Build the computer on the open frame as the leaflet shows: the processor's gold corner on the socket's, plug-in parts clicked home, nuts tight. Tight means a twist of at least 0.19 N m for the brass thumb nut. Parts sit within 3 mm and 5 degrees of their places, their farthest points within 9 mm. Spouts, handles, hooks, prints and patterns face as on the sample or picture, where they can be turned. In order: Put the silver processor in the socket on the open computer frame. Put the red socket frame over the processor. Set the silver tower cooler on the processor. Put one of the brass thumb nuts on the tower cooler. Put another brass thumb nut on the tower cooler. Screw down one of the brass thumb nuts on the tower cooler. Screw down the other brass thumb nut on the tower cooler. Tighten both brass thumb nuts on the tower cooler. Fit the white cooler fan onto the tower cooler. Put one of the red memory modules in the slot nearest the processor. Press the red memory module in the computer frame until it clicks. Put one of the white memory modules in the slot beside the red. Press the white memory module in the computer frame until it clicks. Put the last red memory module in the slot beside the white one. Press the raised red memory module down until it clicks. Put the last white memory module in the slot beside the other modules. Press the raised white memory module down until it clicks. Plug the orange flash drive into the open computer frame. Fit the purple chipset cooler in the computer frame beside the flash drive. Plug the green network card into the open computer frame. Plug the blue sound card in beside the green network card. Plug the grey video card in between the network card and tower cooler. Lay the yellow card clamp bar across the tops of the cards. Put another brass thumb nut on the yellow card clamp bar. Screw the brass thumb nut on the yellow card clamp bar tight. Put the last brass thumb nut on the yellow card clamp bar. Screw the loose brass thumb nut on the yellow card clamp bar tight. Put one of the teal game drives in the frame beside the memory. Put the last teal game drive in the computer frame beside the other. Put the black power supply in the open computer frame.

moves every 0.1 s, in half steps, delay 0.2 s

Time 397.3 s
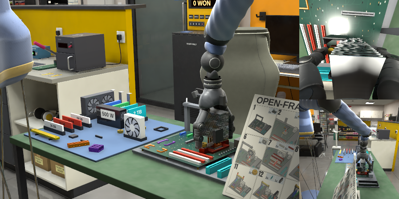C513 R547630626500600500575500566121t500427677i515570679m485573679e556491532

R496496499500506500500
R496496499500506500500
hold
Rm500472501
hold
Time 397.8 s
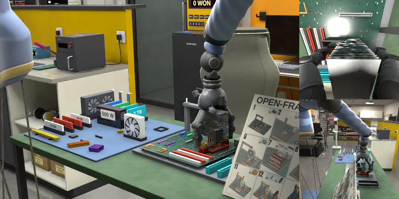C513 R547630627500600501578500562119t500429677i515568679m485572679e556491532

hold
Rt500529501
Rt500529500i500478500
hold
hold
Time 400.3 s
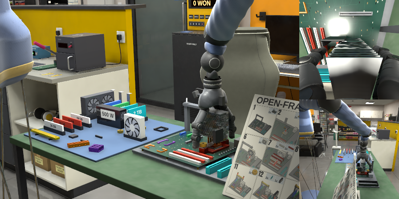C513 R547631626500600500578500563136t500420676i515580678m485579678e556491532

Rt500512500i500488500m500489500
R500496497501496498500i500487500m500489500
Rt500498501i500499501m500501500
Rt500506503i500496502m500495502
R497496498500500500500t500521503i500485502m500485502
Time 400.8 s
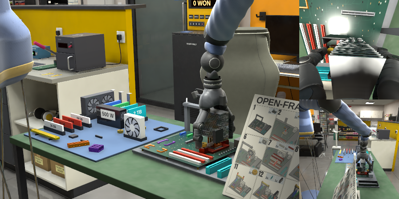C513 R547631626501600500573499568125t500425676i515571677m485573678e556491532

Rt500536501i500474501m500473502
Rt500538500i500471501m500470501
Rt500540498i500470500m500468500
Rm500467500
hold
Rt500539499
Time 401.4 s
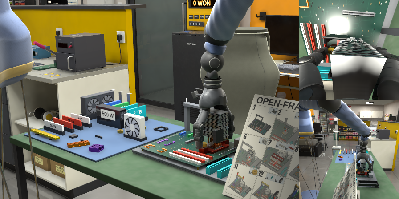C513 R547630625500600500573500568121t500427677i515569678m485572678e556491532

hold
hold
hold
hold
hold
hold
hold
hold
hold
hold
Rm500467501
hold
hold
Ri500472500
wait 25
R497496500500504500500
R497496500500506500500
R496496502500508500500
hold
R496496502500508500500
R496496502501508498500i500473500
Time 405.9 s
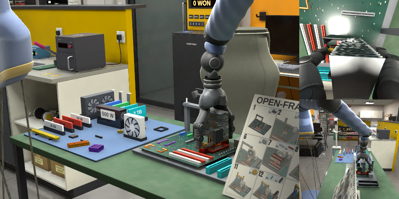C513 R547630626500600500574500567121t500427677i515568678m485572678e556491532

R496496499501508498500m500466501
R496496499500508500500
hold
hold
hold
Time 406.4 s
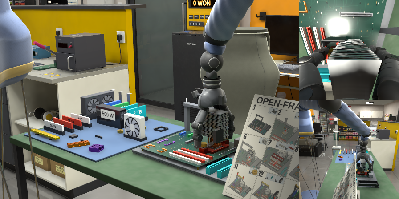C513 R547630626500600500577500564119t500428677i515567678m485572678e556491533

hold
hold
hold
hold
hold
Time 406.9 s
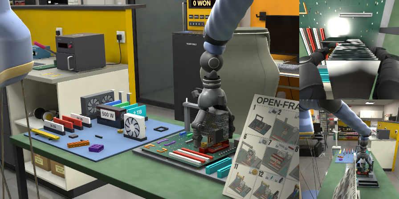C513 R547630627500600500578500563119t500428677i515567678m485572678e556491533

hold
hold
hold
hold
Rm500465501
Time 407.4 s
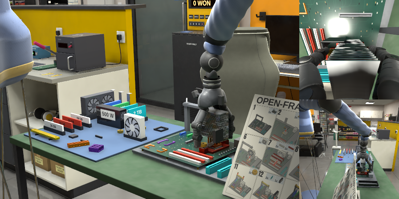C513 R547630627500600500578500563119t500428677i515567678m485572678e556491533

Rt500537499
Rt500526501i500482501m500476502
Rt500508501i500495501m500493501
Rt500499500i500501500m500501500
Rt500498500i500502500m500502500
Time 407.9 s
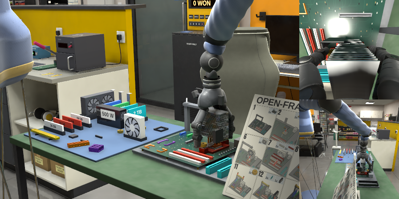C513 R547630627500600500578500563120t500428677i515568678m485573678e556491533

Rt500497500i500503500m500503500
Rt500495500i500504500m500504500
Rt500494500i500508500m500506500
R498498499t500497500i500508500m500504500
Ri500507499m500499500
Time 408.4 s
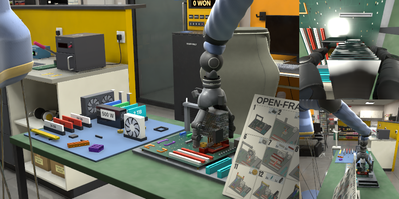C513 R547630626500600500578500563132t500422677i515574678m485579678e556491533

Ri500502500
R498496499i500499500m500497500
R501496496500492500500i500498500
R502496494500486500500t500505500i500495500m500496500
R499496494t500511500i500488500m500488500
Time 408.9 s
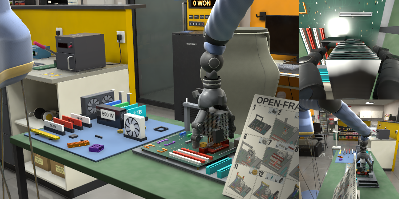C513 R547630626500600500578500563135t500421677i515579678m485578678e556491533

Ri500488500
R498496499t500498500i500501500m500501500
Rt500509503i500495502m500492502
Rt500525503i500483503m500481503
Rt500541500i500470501m500468501
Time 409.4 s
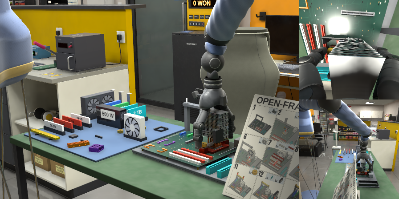C513 R547630626500600500574500567127t500424677i515573678m485573678e556491532

Rt500543499i500469501m500466501
Rt500545498i500468500m500464500
hold
hold
Rm500463500
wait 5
R500498497
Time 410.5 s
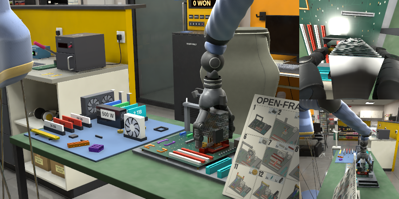C513 R547630626500600500574500567121t500427678i515569679m485572678e556491532

hold
hold
hold
hold
hold
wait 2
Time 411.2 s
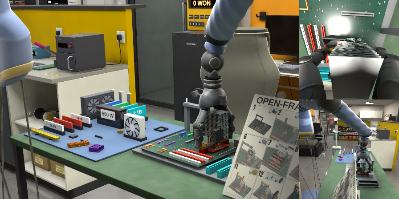C513 R547630626500600500574500567121t500427678i515568679m485572678e556491532

hold
hold
hold
hold
hold
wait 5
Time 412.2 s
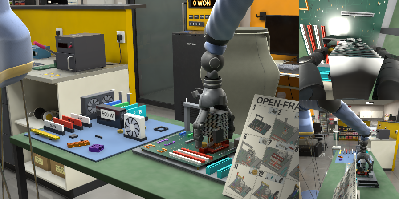C513 R547630626500600500574500567121t500427678i515568679m485572678e556491532

hold
hold
hold
hold
hold
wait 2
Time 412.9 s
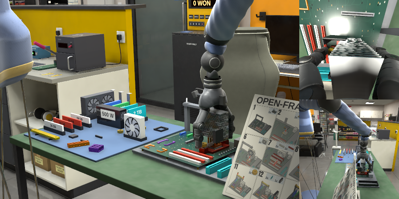C513 R547630626500600500574500567121t500427678i515568679m485572678e556491532

hold
hold
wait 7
Rm500462500
R498498499500502497500
R498498499500504497500
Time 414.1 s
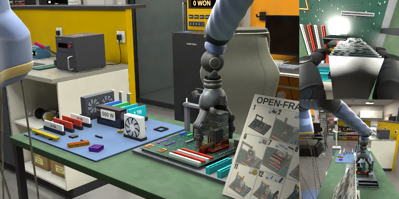C513 R547630626500600500574500567121t500427678i515568679m485572678e556491532

R498498499500504500500
R498498499500504500500
R498498499500504500500
R497498500500506500500i500471500
R496496499500506500500
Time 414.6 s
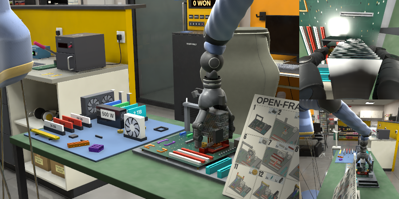C513 R547630626500600500576500565120t500428678i515568679m485572678e556491533

hold
hold
hold
hold
hold
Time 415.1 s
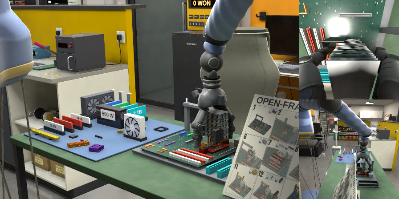C513 R547630627500600500578500563118t500429678i515567679m485572678e556491533

Rm500461500
hold
hold
hold
Rt500541498
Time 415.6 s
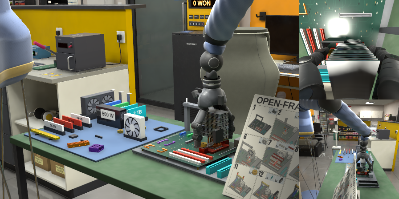C513 R547630627500600500578500563118t500429678i515567679m485572678e556491533

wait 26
Rt500533500i500477501m500468501
Rt500513501i500491501m500488502
Rt500499500i500501500m500501500
Rt500498500i500502500m500502500
R500498497t500497500i500502500m500503500
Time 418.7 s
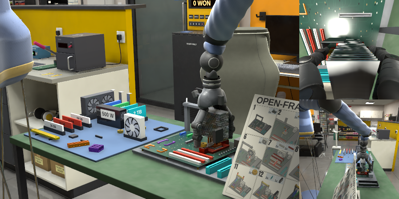C513 R547630627500600500578500563120t500428677i515568679m485573678e556491533

Rt500497500i500503500m500503500
Rt500489499i500511500m500510500
Rt500491499i500513499m500507500
Rt500494499m500502500
Rt500499500i500502499
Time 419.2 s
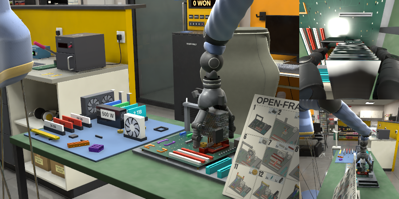C513 R547631626500600500578500563138t500419677i515578679m485582678e556491533

R496492499i500499500
R496470499500498500500
R498442499501492498500
R498426499501466498500
R497424498498440499500t500503500i500497500m500497500
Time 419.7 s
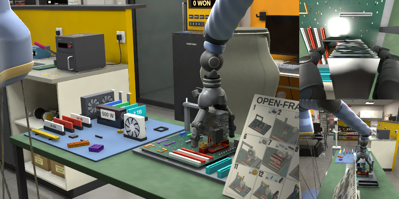C513 R547629626500600500578500563143t500417677i515582678m485581678e556491532

R500428500498426499500t500511500i500488500m500489500
R499434502500422497500t500511500i500488500m500489500
R499438502501420496500t500509500i500489500m500489500
R498442499501422496500t500505500i500488500m500489500
R500444500502422497500t500504500i500488500m500489500
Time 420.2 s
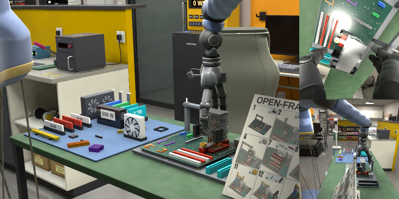C513 R547609626502600501530498595121t500427677i515571678m485571678e555485525

R499446502501422498500t500506500i500488500m500489500
R500446500501422498500t500508500i500488500m500489500
R502448501504422498500t500509500i500488500m500489500
R502450501506422499500t500509500i500488495m500489497
R502450501506422499500t500509500i500488489m500488492
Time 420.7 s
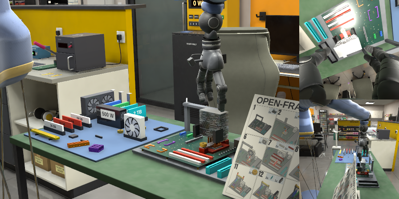C513 R548595627502600505460496591095t500436677i515553678m485554678e554482518

R503450502503422500500t500509499i500487483m500488486
R505452504503422500500t500508499i500489487m500488485
R507454508504422501500t500511492i500490493m500489490
R508456506504422501500t500512487i500491498m500490495
R514462511503420502500t500513484i500494500m500492499
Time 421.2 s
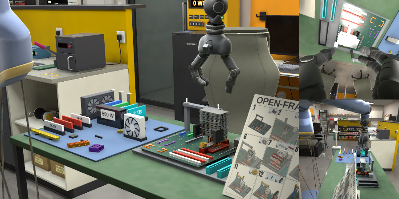C513 R549583628498600509410494543061t500450676i515533661m485534663e553480514

R523472517503420502500t500511489i500496500
R526494522502422504500t500509495
R525512523502422504500t500506499
R525524521502422504500t500505500
R523528519503422502500t500494502i500498499m500498499
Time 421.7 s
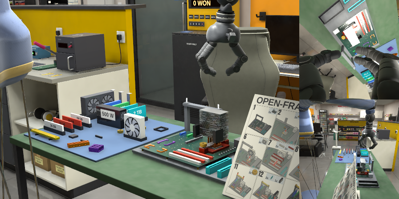C513 R555577632488599507404490473033t500469659i515525660m485525660e554482521

R518532513503420502500t500503500i500499500m500499500
R508538509500420503500i500500499e511494560
R499540502500422503500i500501500m500501500e509488556
R496544499500414503500e508488560
R494548498499412502500e505496561
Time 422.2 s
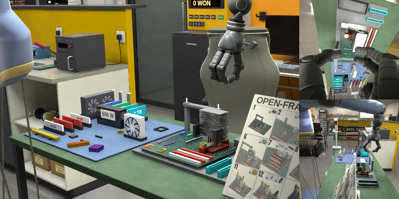C513 R559586636482598499442488420029t500473659i515524660m485524660e556483534

R494546498499420502500e506500559
R495546496499422502500e504506555
R494546498499422502500e503512554
R494548498497422500500e499508552
R493552500498422499500
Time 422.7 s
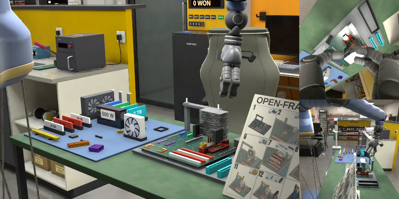C513 R559600635485598485515487402028t500474659i515525660m485525660e557483548

R496554499498422499500e500482554
R495556496500422500500e498482546
R497558498501420498500e499496539
R494566495501424498500e498514526
R494562498503452500500e499524519
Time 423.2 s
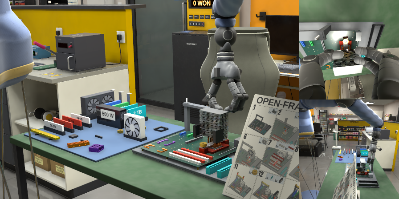C513 R559613635497597477569486429028t500474659i515525660m485525660e557481558

R498552499502478501500e497520520
R498530499
hold
hold
hold
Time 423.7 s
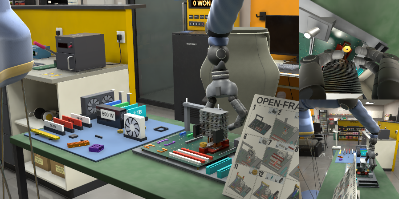C513 R559628635505597478591486460028t500474659i515525660m485525660e557485564

R497496498501500498500
hold
R497502500
R497514500
R496520499
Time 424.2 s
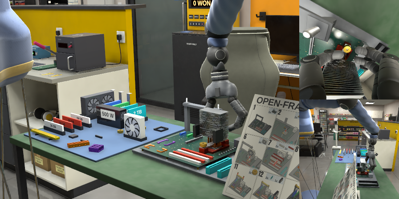C513 R559628635506597479590485460028t500474659i515525660m485525660e557485563

R496518499
R496512499
R497508498
hold
R498498499
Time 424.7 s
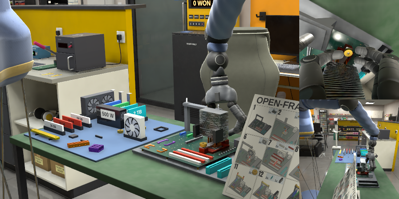C513 R558633635506597478590485460028t500474659i515525660m485525660e556487565

Rt500503500i500497500m500497500
Rt500504500i500495500m500495500
Rt500504500
Rt500499499i500495500m500495500
Ri500495500m500495500
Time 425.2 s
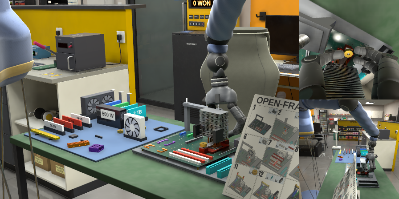C513 R558633635506597479590486460022t500476659i515521660m485521660e556487565

Ri500495500m500495500
Rt500499500i500495500m500495500
Ri500495500m500495500
Ri500495500m500495500
Ri500495500m500495500
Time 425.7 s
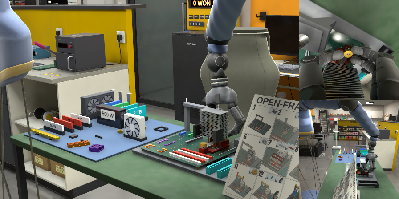C513 R559633635506597479590486460017t500475658i515514660m485515660e556487565

Ri500501500m500495500
Rt500506499i500497499m500498499
Rt500515494i500491495m500492495
Rt500521489i500484491m500486490
R496498499502502501500t500518490i500485491m500486491
R497498498502514501500m500487491
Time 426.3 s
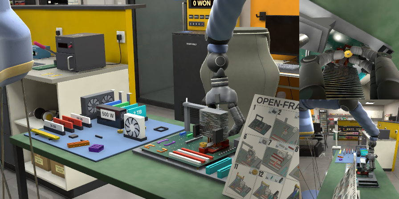C513 R558633635506597479590486460012t500477659i515513661m485511661e556487565

R497498498500528500500t500519489i500483490m500485490
R497498498498536499500t500521487i500482488m500483488
R497498500500538500500t500523485i500480487m500482487
R497498500500540500500
R497498498501540498500
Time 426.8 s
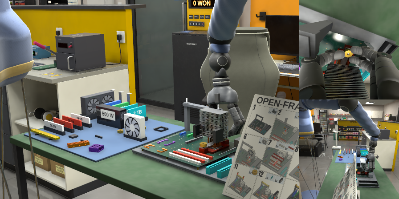C513 R558633635502598478583486446012t500477659i515513661m485511661e556488565

R496498499501540498500
R496498499500538500500t500519489i500483490m500485490
R497498500500524500500t500507497i500493497m500494497
Rt500499500i500501500m500501500
Rt500498500i500502500m500502500
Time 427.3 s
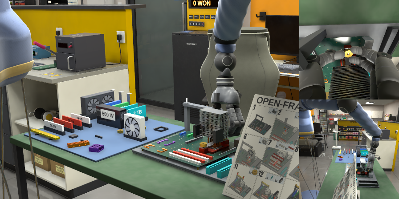C513 R558633635494598479557487419012t500478659i515513661m485511661e556489562

Rt500496500i500504500m500504500
Rt500495500i500505500m500504500
Rt500494500i500511500m500514500
R497496498t500498500i500509500m500512500
R497496498500502500500t500501500m500508499
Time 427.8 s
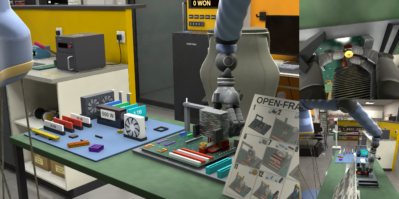C513 R558633635494598480556486418021t500473659i515517661m485515661e556489563

Ri500502499m500502499
R498496499500498500500t500502500
R498496499500486500500e500496517
R496496499500472500500
R496496499500464500500
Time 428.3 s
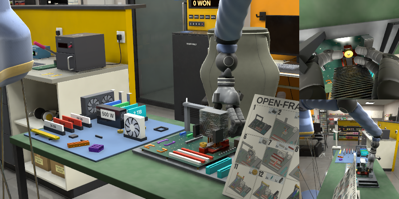C513 R558633635494598480557486419029t500473659i515525660m485525660e556489563

R497496498498462499500
R498496499498460499500
R498496499501462498500
R497496498501462498500
R497496498500464500500
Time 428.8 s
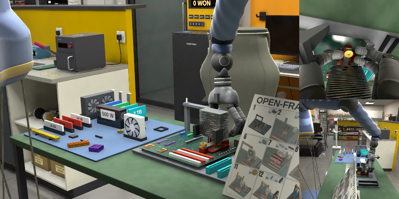C513 R558633635500598478578486439028t500474659i515525660m485525660e556488565

R497496500500476500500
hold
hold
R498498499500500500500t500503500i500497500m500497500
Rt500505500i500495500m500495500
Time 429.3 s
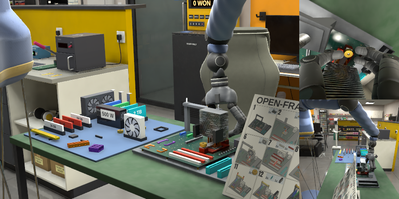C513 R558633635506598479590486460028t500474659i515525660m485525660e556487565

R497496498
Rt500499500i500495500m500495500
Ri500495500m500495500
Ri500495500m500495500
Ri500495500m500495500
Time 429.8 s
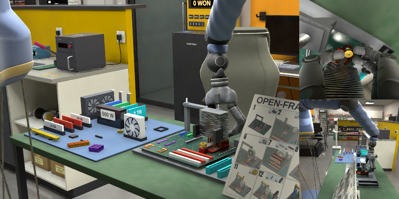C513 R558633635506598479590486460020t500476659i515519660m485519660e556487565

Ri500495500m500495500
Ri500495500m500495500
Ri500495500m500495500
Ri500501500m500495500
Rt500506499i500497499m500498499
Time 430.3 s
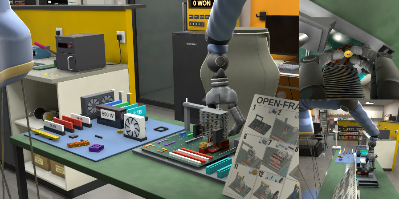C513 R558633635506598479590486460014t500475659i515513660m485512660e556487565

Rt500515493i500491494m500491494
Rt500521489i500484491m500485490
R497496500500502500500t500518490i500485491m500486491
R497496500500514500500t500519489i500484490m500485490
R498498499500528500500t500521487i500482489m500483488
R498498499500538500500t500523485i500480487m500481487
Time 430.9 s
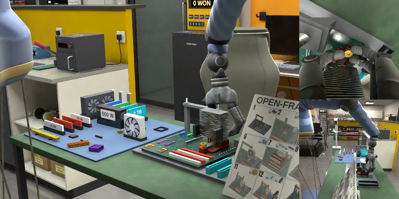C513 R558633635506598479590486459011t500478659i515513661m485511661e556487565

R498498499500540500500
R498498499500540500500e500504507
R497498500501538498500
R497498500501540498500
R497498500500538500500
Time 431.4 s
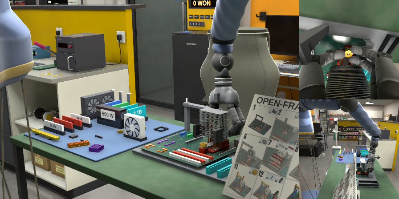C513 R558633635498598479570486430011t500478659i515513661m485511661e556488564

R497498500500526500500
hold
hold
Rt500519489i500483490m500484490
Rt500507496i500493496m500494496
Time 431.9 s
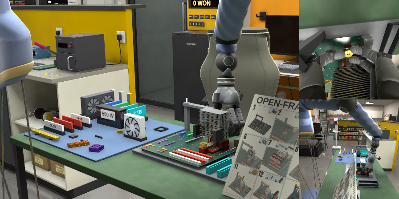C513 R558633635494598480556486419011t500478659i515513661m485511661e557489563

Rt500499500i500501500m500501500
Rt500498500i500502500m500502500
R497496500500502500500t500496500i500504500m500503500
Rt500495500i500505500m500504500
Rt500493500i500510500m500513500
Rt500498500m500511500
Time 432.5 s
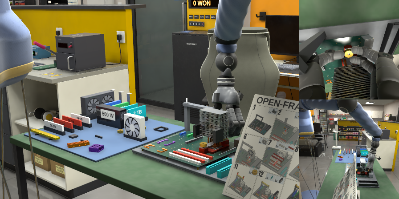C513 R558633635494598479556486418018t500474659i515516660m485514661e557489563

Rt500501500m500507499
Rt500503500
hold
hold
R497498498
hold
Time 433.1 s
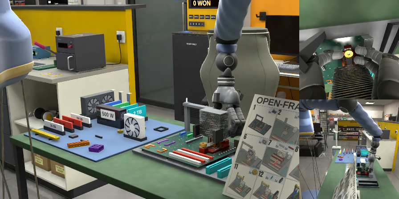C513 R558633635494598480556486418028t500474659i515525661m485524660e557489563

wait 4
R498494499
hold
R498496499
hold
hold
